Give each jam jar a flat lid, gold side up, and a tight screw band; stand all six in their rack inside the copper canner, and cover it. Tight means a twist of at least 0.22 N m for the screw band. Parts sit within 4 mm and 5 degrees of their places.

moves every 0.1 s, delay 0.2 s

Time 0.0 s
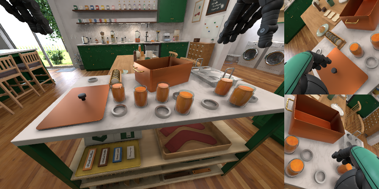C532 R557506312499600501508499600096t515488623i521606624m504606625r487607622l472604602e608506241 L443498299500600500493500400096t515512623i521394624m504394625r487393622l472396602e384506246 E504512

hold
E499510
E496535
E492568
E488595
E487604
E489591
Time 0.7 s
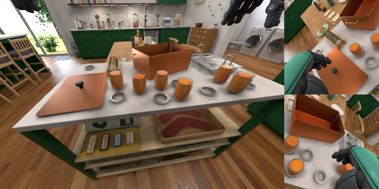C544 R555500315499600501505499600096t515488623i521606624m504606625r487607622l472604602e608501245 L441493299500600500496500400096t515512623i521394624m504394625r487393622l472396602e384501245 E502524

E493560
hold
hold
hold
hold
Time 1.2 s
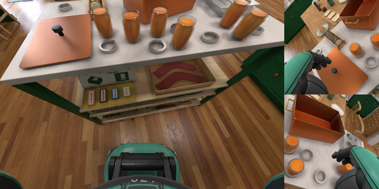C563 R552494321499600501502499600096t515488623i521606624m504606625r487607622l472604602e607494253 L439486301500600500499500400096t515512623i521394624m504394625r487393622l472396602e383494245 E500543

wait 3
Lr500502500
Li501500500m501500500r500520501l501508504
Li502500500r501551487l503537506
Li502500500m502500500r502562457l507561486
Lr502541448l506553460
Lr502514463l504526456
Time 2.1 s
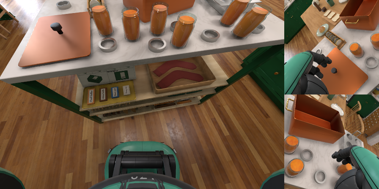C563 R552494321499600501502499600096t515488623i521606624m504606625r487607622l472604602e607494253 L439486301500600500499500400096t515512623i523395624m505394625r488446606l475436607e383494245 E500543

Lr501501487l500503474
Ll500500492
Lr500500496l501500495
Rr500499500 Ll500500496
Ri501500500m501500500r500480501l501492504 Lr500500498l500499497
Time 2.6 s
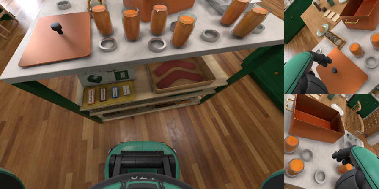C563 R552494321499600501502499600096t515488623i521606624m504606625r487607622l472604602e607494253 L439486301500600500499500400096t515512623i523394624m506394625r490460568l479462561e383494245 E500543

Ri502500500m502500500r501448487l503463506 Lr500500499
Ri502500500r502438457l507439486
Rr502459447l506447460
Rr502487462l504474456
Rr501499488l500497474
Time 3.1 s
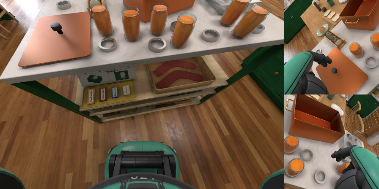C563 R552494321499600501502499600096t515488623i523605624m506606625r489541583l478542589e607494253 L439486301500600500499500400096t515512623i523394624m506394625r490460566l479461559e383494245 E500543

Rr500500498l500500492
Rr500500497l501500495
Rl501500496 B505500507
Rl501500498 B513501517
Rl500501499 B521503529
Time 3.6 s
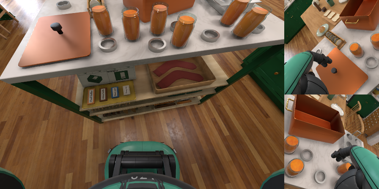C562 R552493321499600501502499600096t515488623i523606624m506606625r490540567l479539560e607494253 L439486301500600500499500400096t515512623i523394624m506394625r490460566l479461559e384494246 E500543

B527504537
B531504542
R499499500 B530504542
B527504537
B521503529
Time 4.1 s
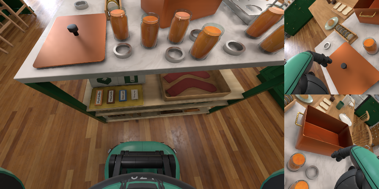C563 R552494321499600500502500600096t515488623i523606624m506606625r490540566l479539559e608494250 L439486301500600499499499400096t515512623i523394624m506394625r490460566l479461559e384494245 E500543

B513501518
hold
hold
hold
hold
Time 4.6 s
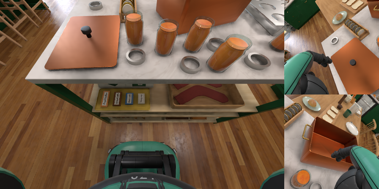C563 R552493321499600501502499600096t515488623i523606624m506606625r490540566l479539559e607494253 L439486301500600500499500400096t515512623i523394624m506394625r490460566l479461559e383494245 E500543

hold
hold
hold
hold
L500499499
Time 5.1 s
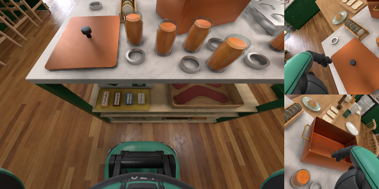C563 R552494321499600501502499600096t515488623i523606624m506606625r490540566l479539559e607494253 L439486301500600500499500400096t515512623i523394624m506394625r490460566l479461559e383494245 E500543

hold
L501501501t500498501i500505501m500502500
L506507511500500499500t500493501i500511501m500508500e502504509
L511516524500499498500t500489501i501514501m500512500e503508516
L516523535500499497500t500487501i501512500m500512500e505507518
L519526540500499496500t500488500i500511500m500512500
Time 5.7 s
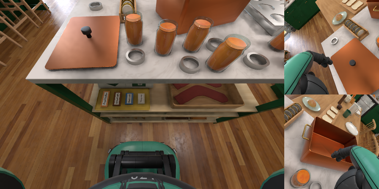C563 R552493321499600501502499600096t515488623i523606624m506606625r490540566l479539559e607494254 L440488304501600500499500400091t515507624i523403626m506399625r490460566l479461559e384495248 E500543

L519527541500499496500t500488500i500511500m500512500
L520528541501499496500t500488500i500512500m500512500
L520528541501499496500t500488500i500512500m500512500
L520528542501499496500t500489500i500512500m500512500e511504518
L519528542501499496500t500490500i500513500m500512500
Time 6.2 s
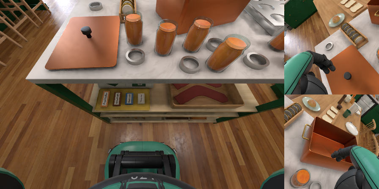C563 R552494321499600501502499600096t515488623i523606624m506606625r490540566l479539559e607494253 L451503327508600499501499400049t515486625i524424626m506421625r490460566l479461559e389498258 E500543

L519527541501499495500t500491500i500506500m500512500
L520527541501499495500t500490500i500506500m500505500
L520528542501499496500t500496500m500505500
L520528542501499496500t500496500m500503500e520506521
L519527542501499496500t500497499i500502499m500502499
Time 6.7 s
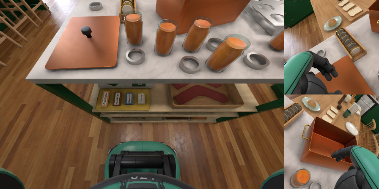C563 R552494321500600501502499600096t515488623i523606624m506606625r490540566l479539559e607494253 L461516346515599499502499400023t515473625i524436626m506434625r490460566l479461559e397502270 E500543

L520527541502499496500t501489497i499505498m500505498r500499498l500500498
L520528541502499496500t500499500i500500499m500501500r500499500l501500500
L519527541501498496500t500494498i499502499m500503499r500500499l500500499
L519526540501498496500t500490497i499504499m500505498r500500497l500500498
L517523535501499496500t501488496i499506499m500506498l500500497
